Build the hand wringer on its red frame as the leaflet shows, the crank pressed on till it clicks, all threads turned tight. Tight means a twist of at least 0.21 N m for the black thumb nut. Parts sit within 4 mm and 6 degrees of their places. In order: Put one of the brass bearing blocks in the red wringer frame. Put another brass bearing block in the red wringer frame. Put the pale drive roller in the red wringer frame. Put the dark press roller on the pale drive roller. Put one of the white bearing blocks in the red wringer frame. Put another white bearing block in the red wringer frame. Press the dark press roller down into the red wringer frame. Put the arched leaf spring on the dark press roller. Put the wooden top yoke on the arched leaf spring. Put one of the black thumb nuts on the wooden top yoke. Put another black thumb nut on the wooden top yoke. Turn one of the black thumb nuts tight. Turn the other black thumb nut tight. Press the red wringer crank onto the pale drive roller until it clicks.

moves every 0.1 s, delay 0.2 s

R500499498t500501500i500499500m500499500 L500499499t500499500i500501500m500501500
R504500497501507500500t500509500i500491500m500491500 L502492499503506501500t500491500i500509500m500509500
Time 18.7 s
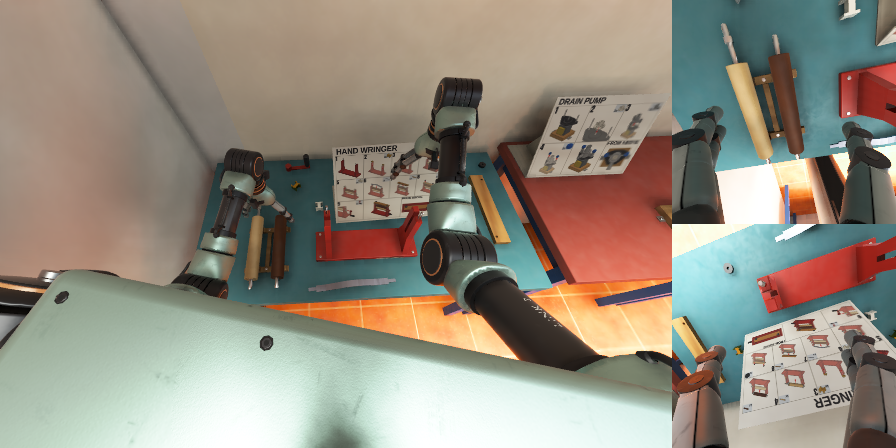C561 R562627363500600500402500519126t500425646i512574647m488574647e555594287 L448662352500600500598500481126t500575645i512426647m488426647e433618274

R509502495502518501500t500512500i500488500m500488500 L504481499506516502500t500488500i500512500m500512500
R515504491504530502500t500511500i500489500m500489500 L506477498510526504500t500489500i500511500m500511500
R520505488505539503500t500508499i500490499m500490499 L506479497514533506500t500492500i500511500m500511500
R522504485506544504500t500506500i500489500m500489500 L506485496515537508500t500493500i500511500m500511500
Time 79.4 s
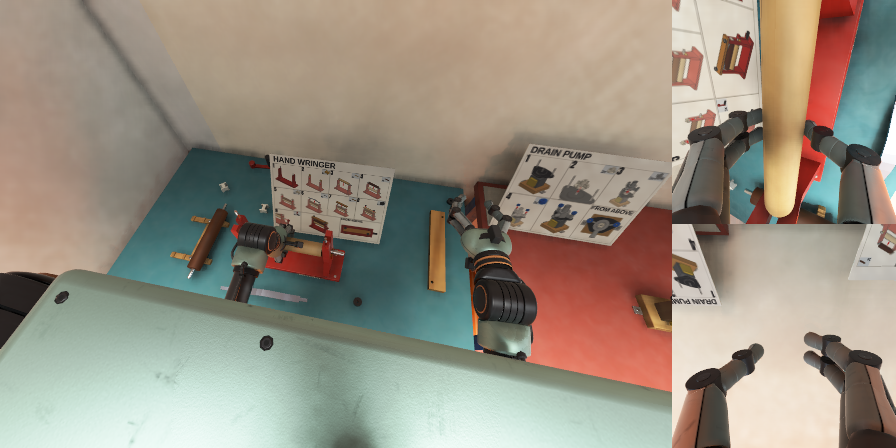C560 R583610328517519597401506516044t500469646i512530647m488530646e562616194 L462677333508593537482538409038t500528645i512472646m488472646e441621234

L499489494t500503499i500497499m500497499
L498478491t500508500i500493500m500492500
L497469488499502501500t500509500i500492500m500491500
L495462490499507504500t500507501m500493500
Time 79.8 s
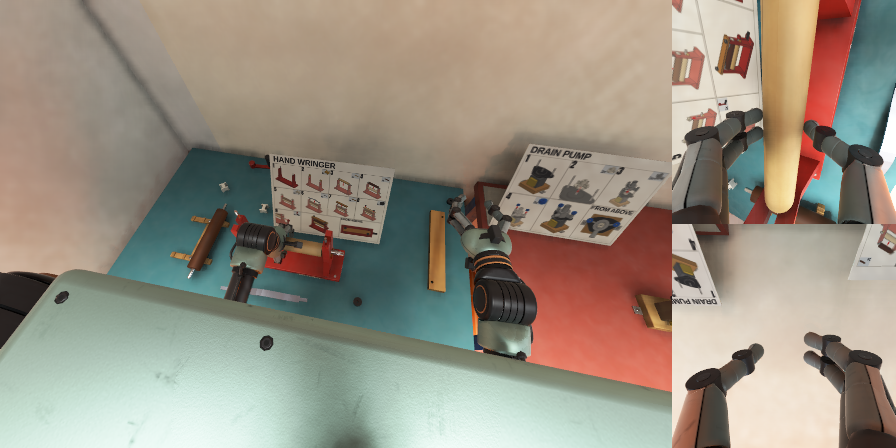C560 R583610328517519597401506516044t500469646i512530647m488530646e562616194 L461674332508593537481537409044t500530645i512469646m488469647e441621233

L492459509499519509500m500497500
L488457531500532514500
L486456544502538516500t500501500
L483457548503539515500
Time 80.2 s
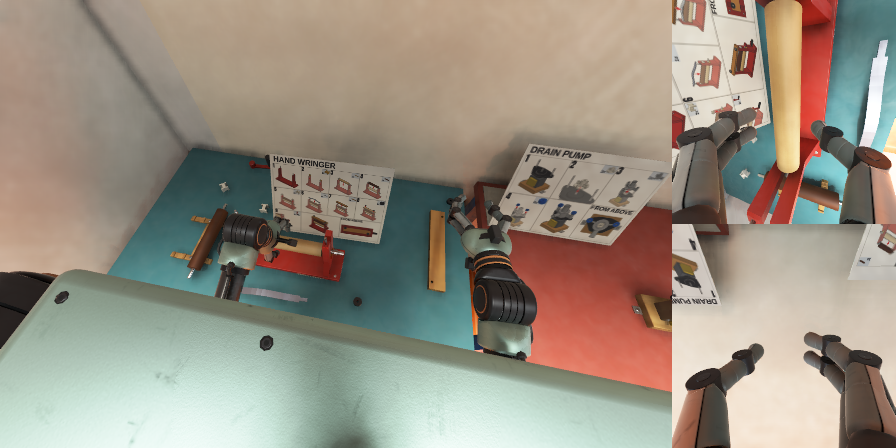C560 R582610328517519597401506516044t500469646i512530647m488530646e562616195 L459659331507593535467535412061t500539645i512462646m488461647e438621236

L477463547502540514500
L469469547500543514500
L459486541496541512500
L451503535493537508500
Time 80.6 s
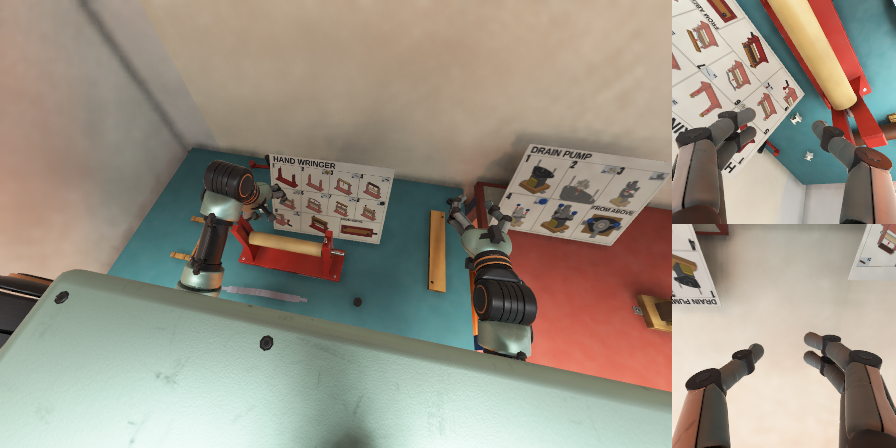C560 R582610328517519597401506516044t500469646i512530647m488530646e562616194 L452642350506594534418524448062t500540645i512461646m488461647e426620261

L448520523492528504500
L448531512492520501500
L449538501493514500500
L452540494494509500500
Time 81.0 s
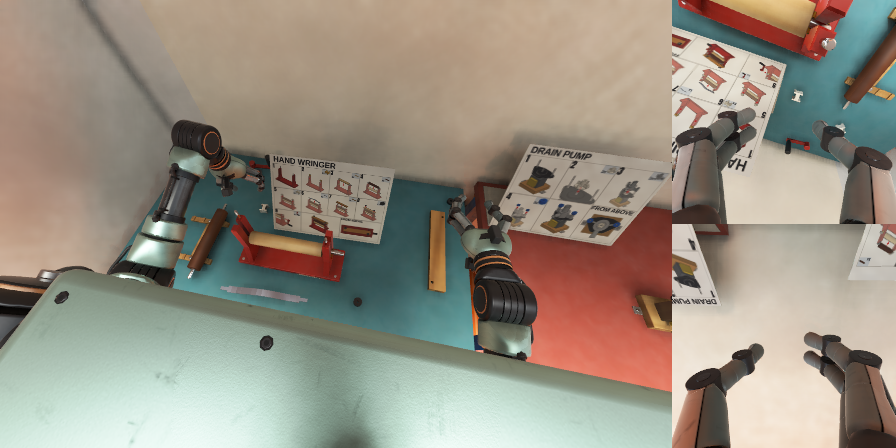C560 R583610328517519597401506516044t500469646i512530647m488530646e563616194 L432643366509597521401510497062t500540645i512461646m488461647e409608279

L455541488494506500500
L455542483495504501500
L455542479496503503500
L457538477496502505500
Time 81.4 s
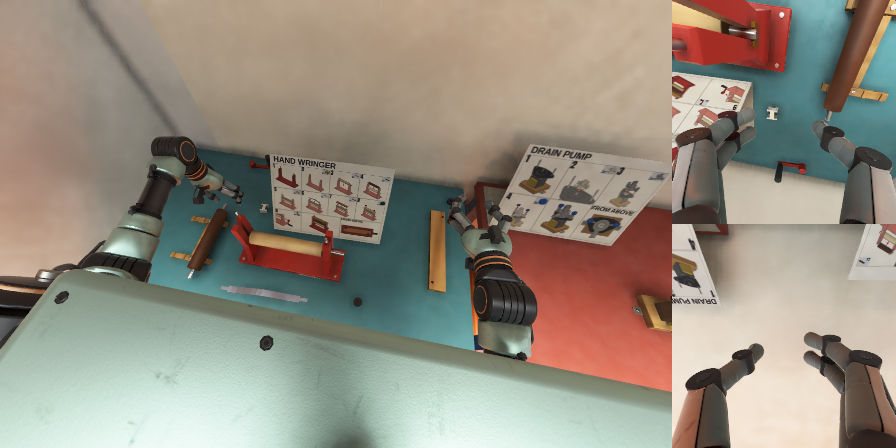C560 R583610328517519597401506516044t500469646i512530647m488530646e563616194 L411660364513599508401512512062t500540645i512461646m488461647e401603280

L461533476497502506500
L465529477498503507500
L473520482499503507500
L481513487499503506500
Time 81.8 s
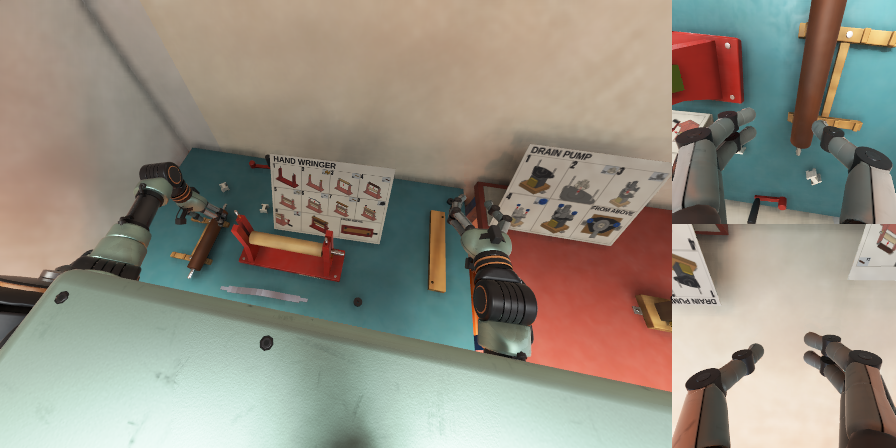C560 R583610328517519597401506516044t500469646i512530647m488530646e563616194 L392678355508600501401507515062t500540645i512461646m488461647e398601277

L491505494
hold
L501498499
hold
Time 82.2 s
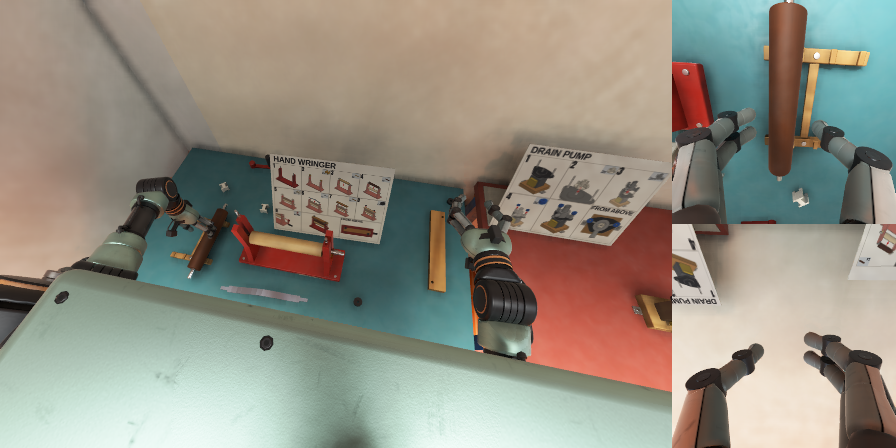C560 R583610328517519597401506516044t500469646i512530647m488530646e563616194 L382685350500600500402500519062t500540645i512461646m488461647e397602276

hold
hold
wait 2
L501498500
hold
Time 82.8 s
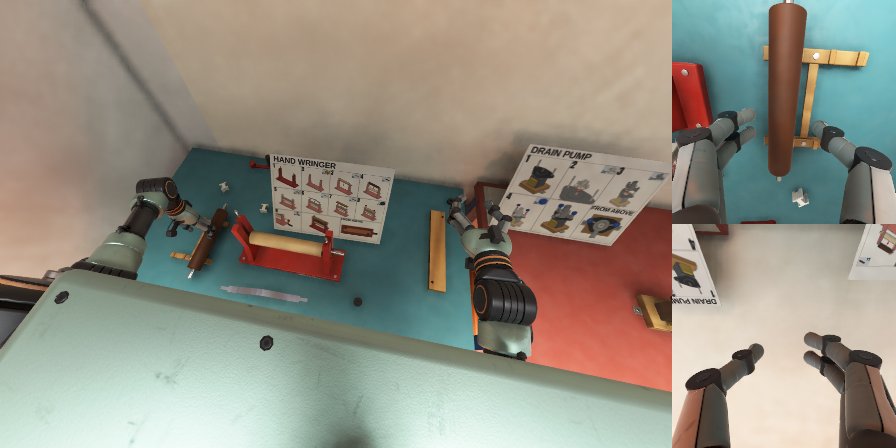C560 R583610328517519597401506516044t500469646i512530647m488530646e563616194 L382684350500600500402500519062t500540645i512461646m488461647e397602275

hold
hold
L502507498
L502516498
L502518498
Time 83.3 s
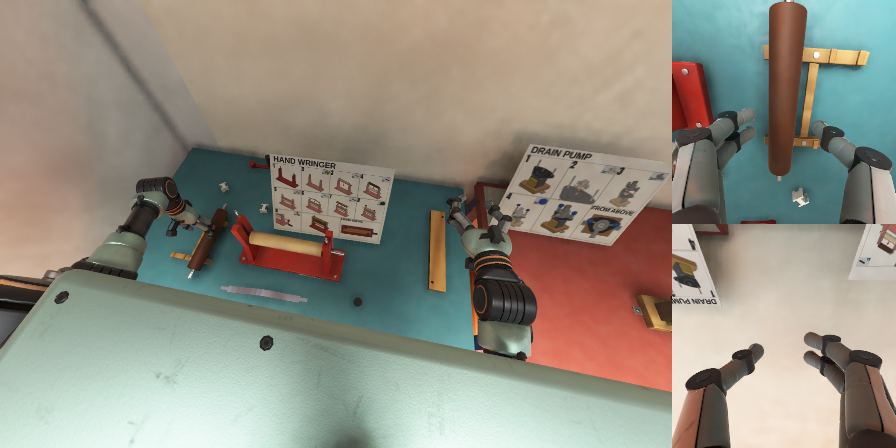C560 R583610328517519597401506516044t500469646i512530647m488530646e562616194 L382684350500600500402500519062t500540645i512461646m488461647e397602275

L501516499
L501515499
L501515499
L501512499501501501500
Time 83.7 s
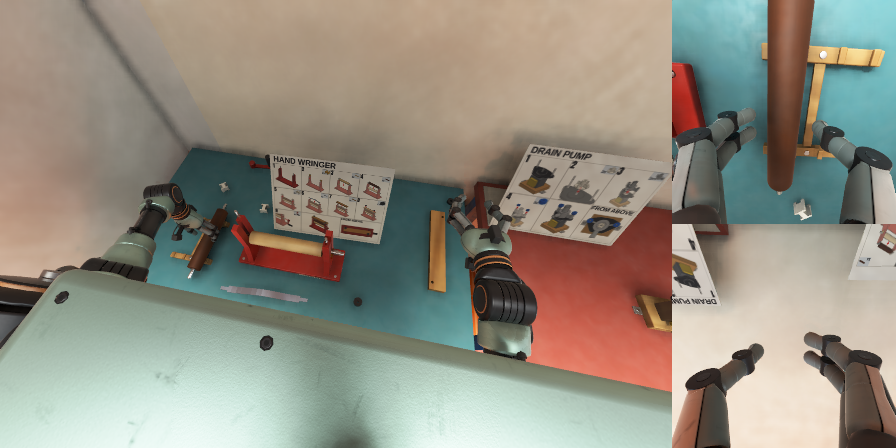C560 R583610328517519597401506516044t500469646i512530647m488530646e562616194 L383692349500600500402500519062t500540645i512461646m488461647e401604278

L501509499
L500504498500500500500
hold
hold
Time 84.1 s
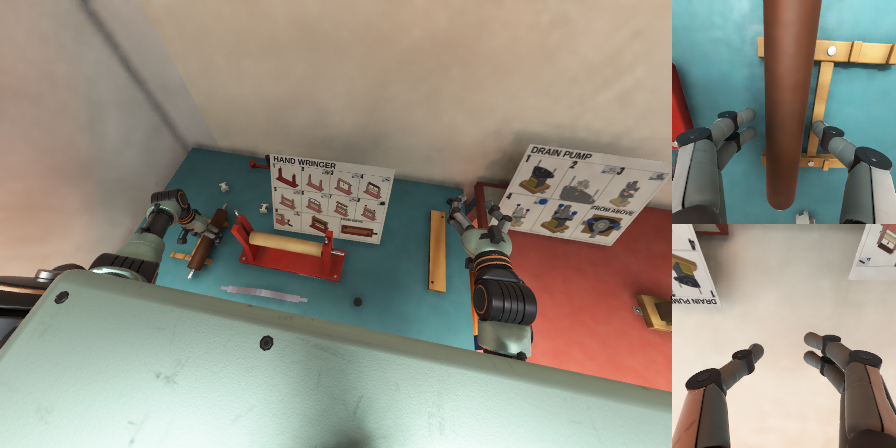C560 R583610328517519597401506516044t500469646i512530647m488530646e562616194 L383698349500600500402500520062t500540645i512461646m488461647e405604281

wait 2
L500500500t500496500i500504500m500504500
L500501500t500495500i500505500m500505500
Lt500495500i500505500m500505500
Lt500495500i500505500m500505500
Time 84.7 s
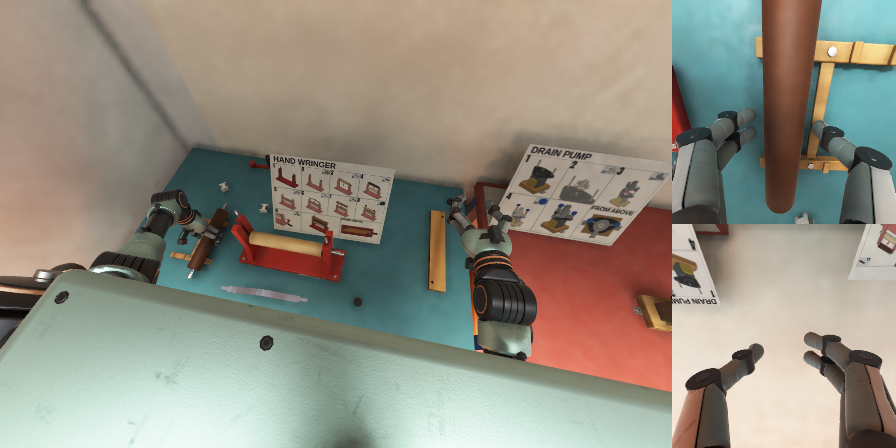C560 R583610328517519597401506516044t500469646i512530647m488530646e562616194 L383699350500600500402500520059t500539645i512463646m488462647e405604282

Lt500495500i500505500m500505500
Lt500495500i500505500m500505500
Lt500495500i500505500m500505500
Lt500495500i500505500m500506500
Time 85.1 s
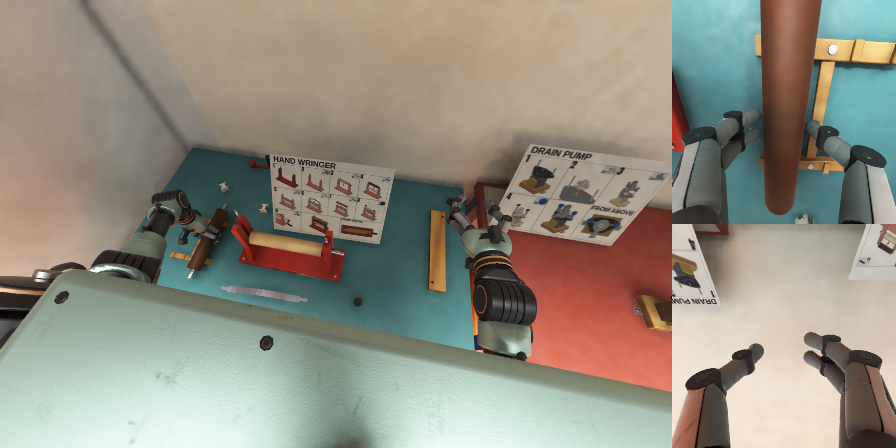C560 R583610328517519597401506516044t500469646i512530647m488530646e562616194 L383699350500600500402500520049t500533645i512468647m488467647e405604282

Lt500499500i500501500m500506500
Lt500486496i500510497m500511497
Lt500472489i500521493m500521493
Lt500461481i500530489m500530488
hold
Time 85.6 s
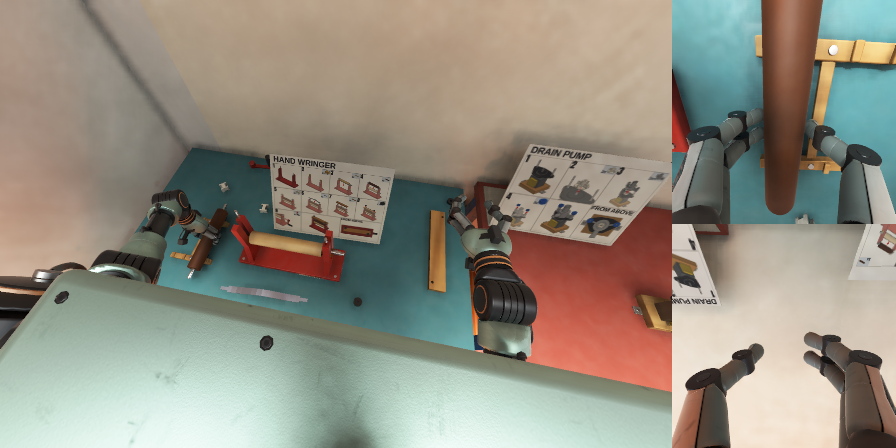C560 R583610328517519597401506516044t500469646i512530647m488530646e562616194 L383699350500600500402500520041t500530646i512471646m488472647e405604282

L500496499i500530489m500531488
L500489499
L501480500
L503468500501498500500
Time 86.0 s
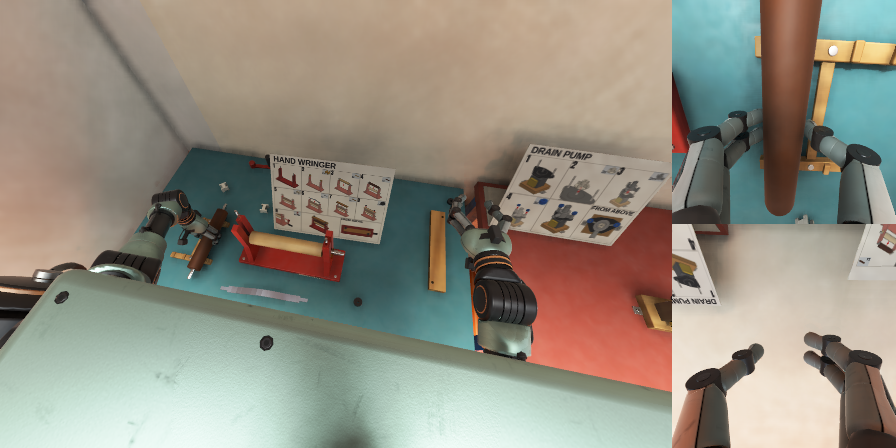C560 R583610328517519597401506516044t500469646i512530647m488530646e563616194 L383699349500600500402500520038t500528645i512472646m488473647e405604282

L506457499500496499500
L513446500499492499500
L520440501498488499500
L524436501498486500500
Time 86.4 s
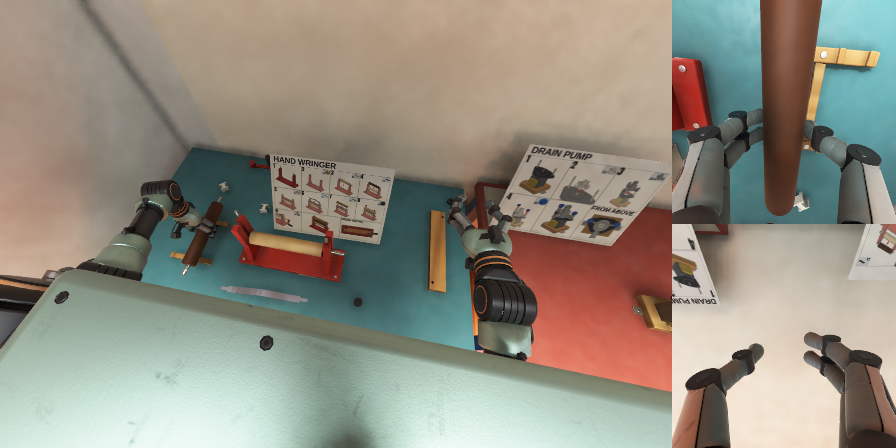C560 R583610328517519597401506516044t500469646i512530647m488530646e563616194 L386681350501600500401501513038t500528645i512472646m488473647e397602274

L524436499499486502500
L526437497500486505500
L528437495502485508500
L531440495505483508500
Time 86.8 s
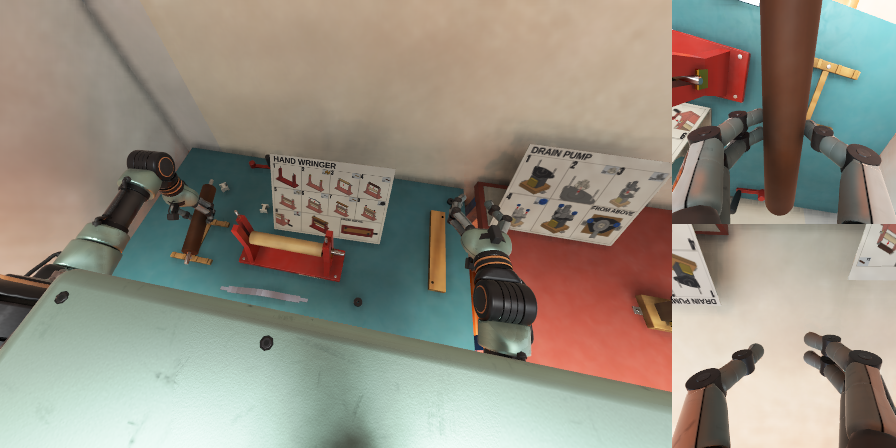C561 R583610328517519597401506516044t500469646i512530647m488530646e563616194 L394658350498600498400498495038t500528645i512472646m488473647e390597271

L536443494509481508500
L545452493513479505500
L554461493517476500500
L560474492517476493500
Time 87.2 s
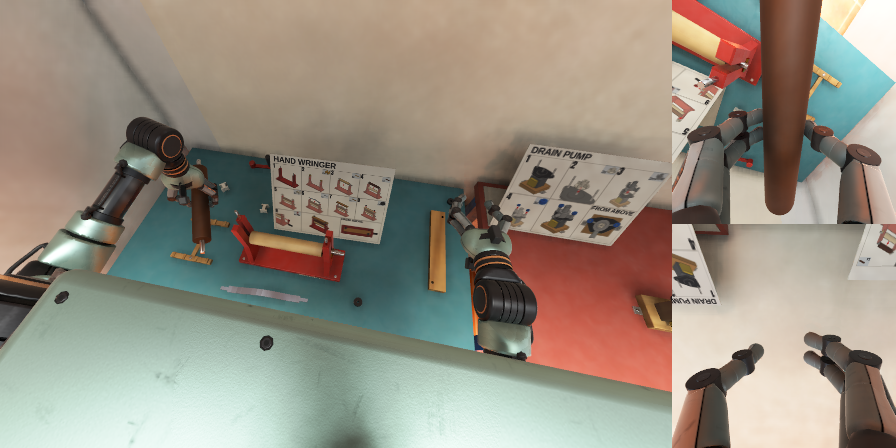C560 R583610328517519597401506516044t500469646i512530647m488530646e563616194 L408634348486599506406488469038t500528645i512472646m488473647e388593272

L563485491517477487500
L562496489514477483500
L560502487511477481500
L554507485508477481500
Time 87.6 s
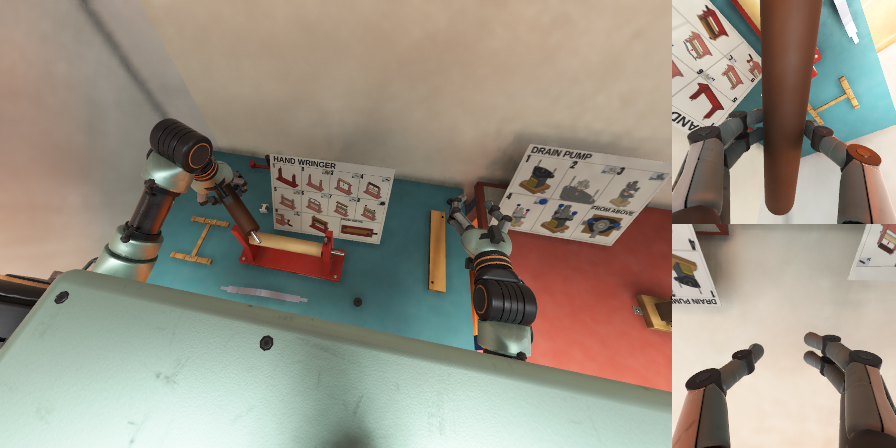C560 R583610328517519597401506516044t500469646i512530647m488530646e562616194 L437626344494596528426515434038t500528645i512472646m488473647e405610268

L549510483505476481500
L537512481502476485500
L526513481500478488500
L515513484499482492500
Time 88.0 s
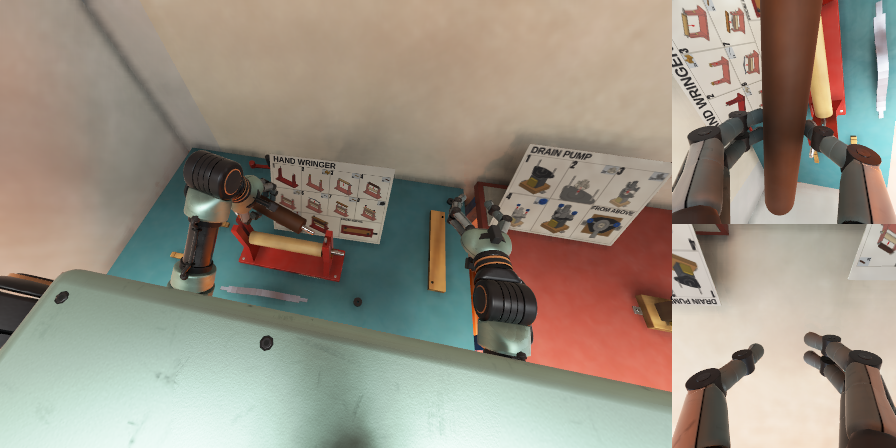C560 R583610328517519597401506516044t500469646i512530647m488530646e562616194 L456630339507593536456535418038t500528645i512473646m488473647e426620259

L507509488498488496500
L503504492499493498500
hold
hold
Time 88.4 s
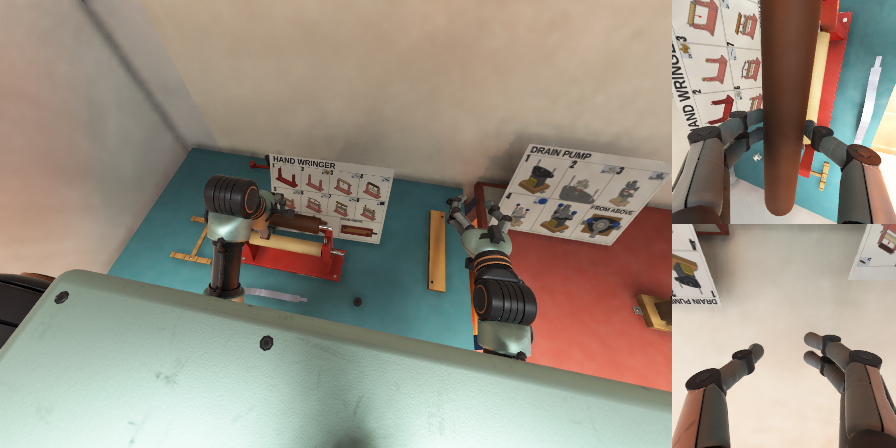C560 R582610328517519597401506516044t500469646i512530647m488530646e562616194 L462636334507593536481537409038t500528645i512473646m488473647e444623247

hold
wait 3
L499498498
hold
hold
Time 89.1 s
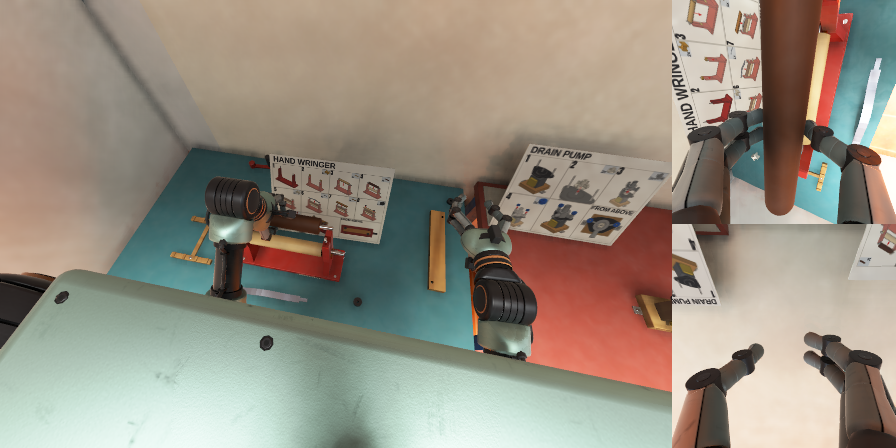C560 R583610328517519597401506516044t500469646i512530647m488530646e562616194 L462636333507593537482537409038t500528645i512473646m488473647e446623245

hold
L500506498
L500513498
L500513498
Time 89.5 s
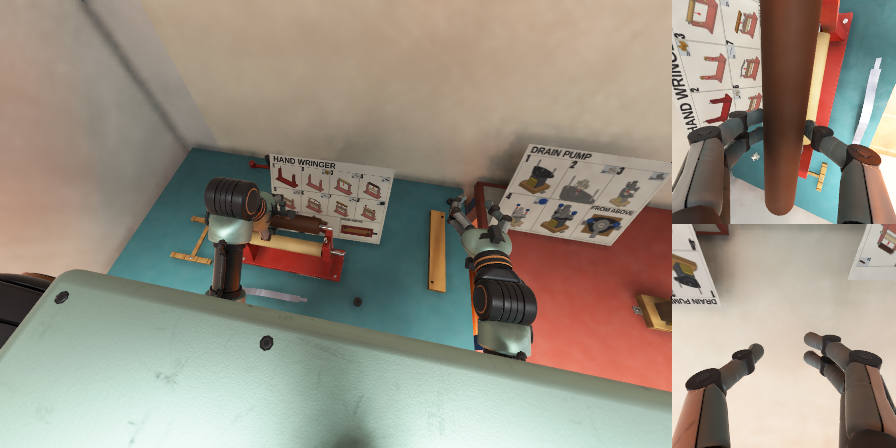C560 R583610328517519597401506516044t500469646i512530647m488530646e562616194 L462636333507593537481537409038t500528645i512473646m488473647e445623244

L500509498
L500507498
L500504498
L500501499
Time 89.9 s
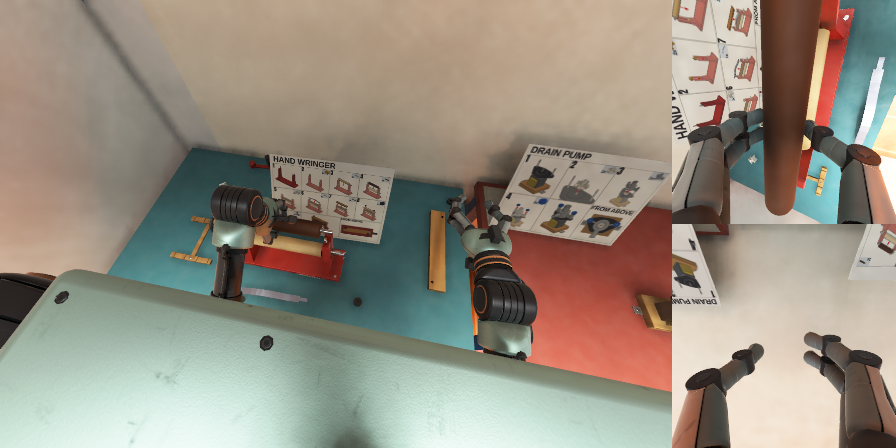C560 R583610328517519597401506516044t500469646i512530647m488530646e562616194 L462642333507593537481537409038t500528645i512473646m488473647e445623242

hold
hold
hold
L500506498
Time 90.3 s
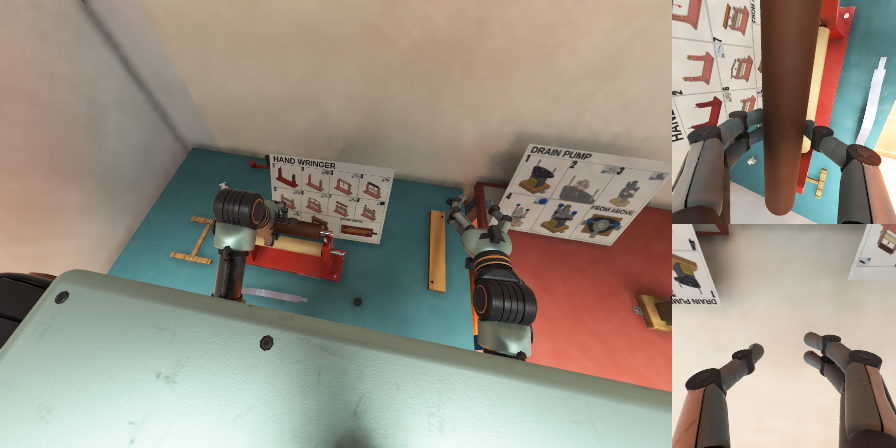C560 R583610328517519597401506516044t500469646i512530647m488530646e562616194 L462644333507593536481537409038t500528645i512473646m488473647e444622241

L500517498
L500527498
L500531498
L499530498
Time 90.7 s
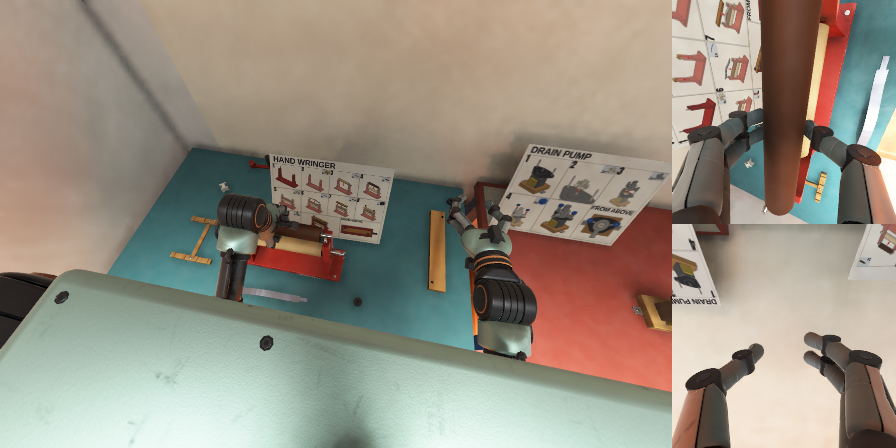C560 R583610328517519597401506516044t500469646i512530647m488530646e562616194 L462649333507593536481537409038t500528645i512473646m488473647e444622239

L499525498
L500517498
L500508498
L500503498
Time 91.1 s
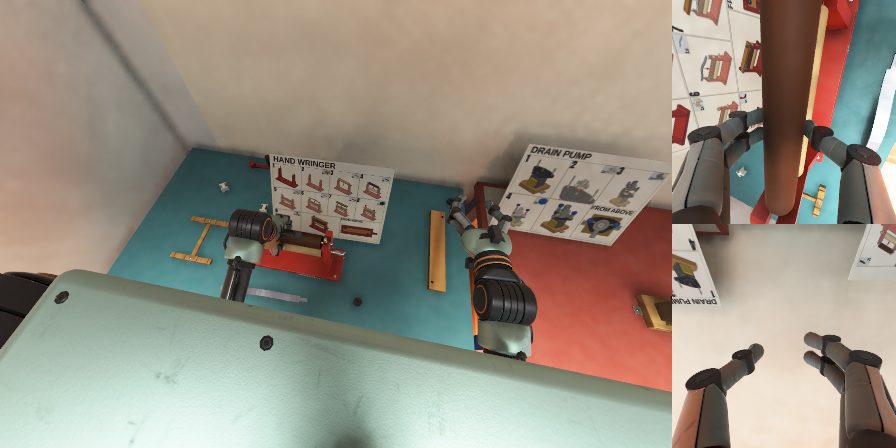C560 R583610328517519597401506516044t500469646i512530647m488530646e562616194 L462663333507593536482537409038t500528645i512473646m488473647e443622235

L500501498
L500500498
hold
hold
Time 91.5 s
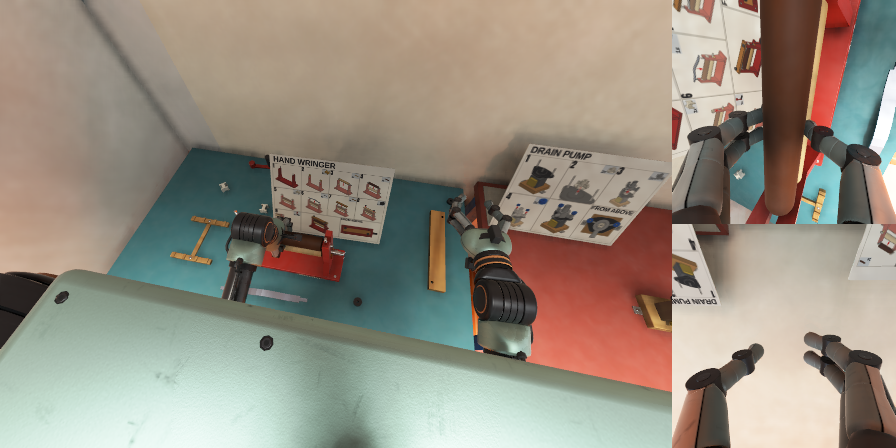C560 R583610328517519597401506516044t500469646i512530647m488530646e562616194 L462665333507593537482537409038t500528645i512472646m488473647e443622234

hold
L500498499t500480494i500516496m500517495
L500497498t500501500i500501500m500501500
Lt500501500i500499500m500499500
L500496498t500502500i500497500m500497500
L499490495t500502500i500497500m500497500
L498482491t500507500i500492500m500492500
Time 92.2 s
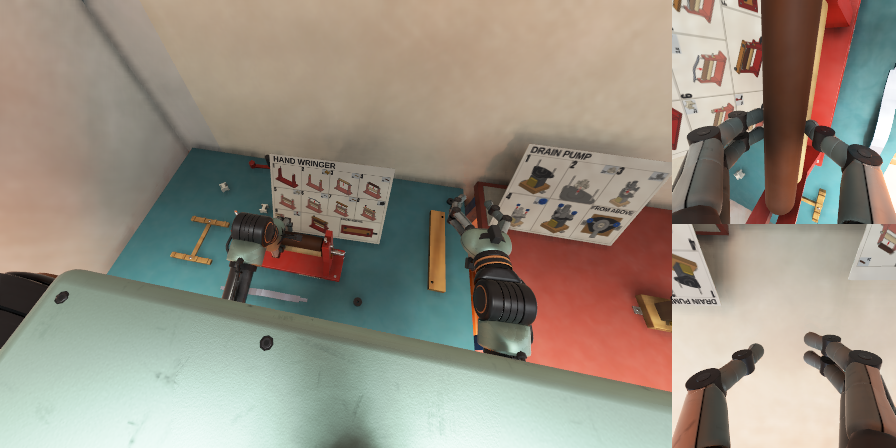C560 R583610328517519597401506516044t500469646i512530647m488530646e562616194 L462665333507593537481537409042t500530645i512471646m488471647e443621234

L497473488i500494500
L498467489501502501500
L499462498502512505500i500498500
L500459510504523509500
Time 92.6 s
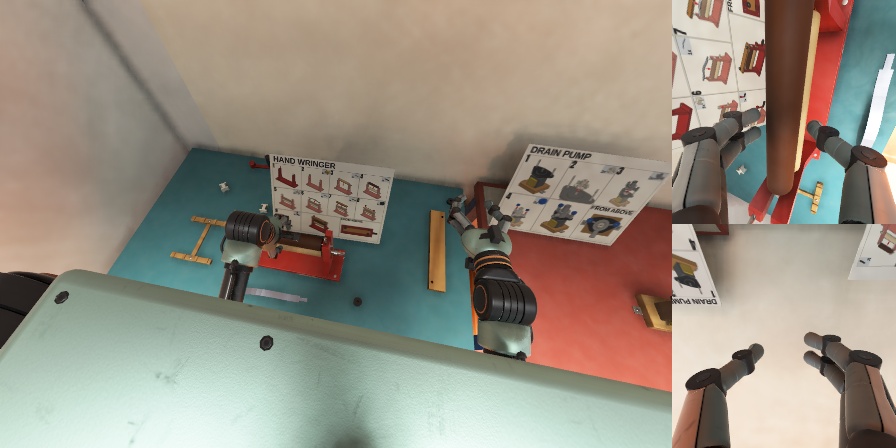C560 R583610328517519597401506516044t500469646i512530647m488530646e562616194 L461658331507593537481538409053t500536645i512465646m488465647e443621233

L501457518506530512500
L502457519506533514500
L501459516506532514500
L500464511506528513500
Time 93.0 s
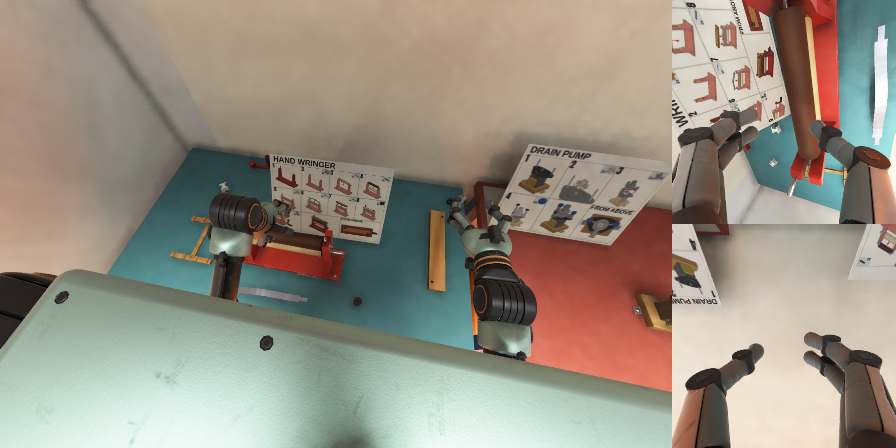C560 R582610328517519597401506516044t500469646i512530647m488530646e562616195 L461640334508591540452539422057t500537645i512464646m488463647e443622241

L500471507505522510500
L500480503503515507500
L500490501501508504500
L500496500
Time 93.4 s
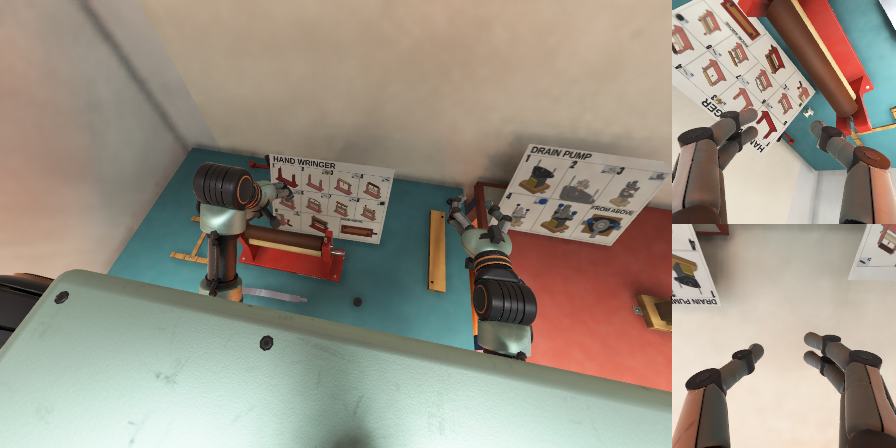C560 R582610328517519597401506516044t500469646i512530647m488530646e562616194 L462624339509589545416531455057t500537645i512463646m488463647e443623255

hold
hold
hold
B502505500
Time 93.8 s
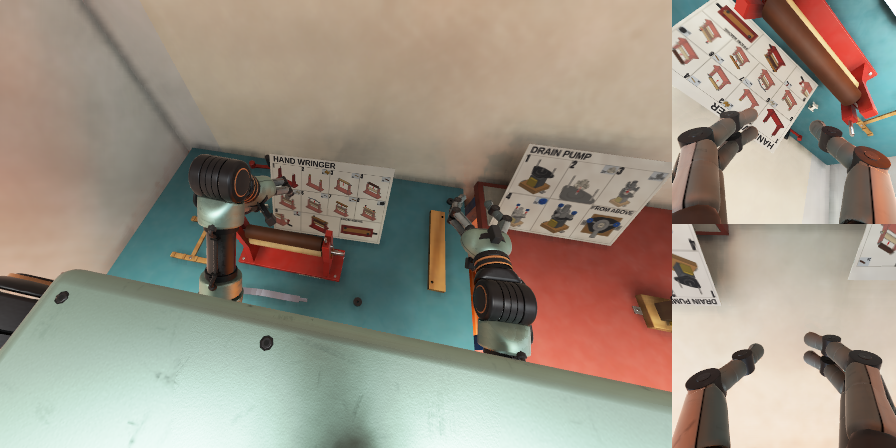C560 R583610328517519597401506516044t500469646i512530647m488530646e562616194 L462622340509589545414529459057t500537645i512463646m488463647e443623256

B506514500
B511524500
B515533500
B519540500
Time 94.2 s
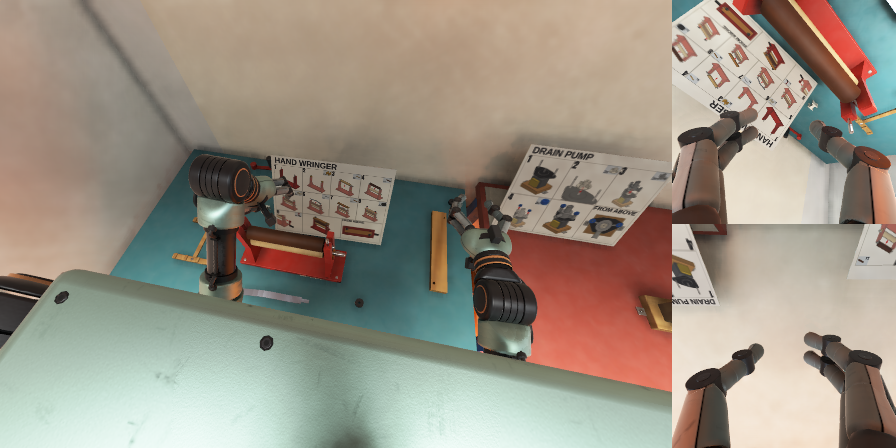C560 R582610328517519597401506516044t500469646i512530647m488530646e560616196 L461622340508589545414529459057t500537645i512463646m488463647e441623257

B522547500
B524553499
B526557499
B527560500
